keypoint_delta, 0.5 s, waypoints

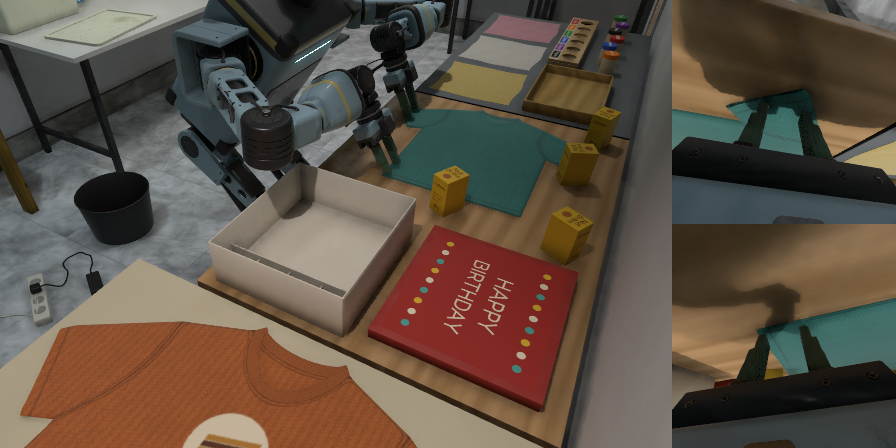R 131 662 1029, 43 87 -26, 51 0 86, 40. L 214 662 1319, 37 90 -21, 50 -1 87, 40. Base. Camera 683, 0 64 77, 100 0 0

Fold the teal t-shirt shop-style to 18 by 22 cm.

R501505500498502500498502500 L501505500498502500498502500 B500500500
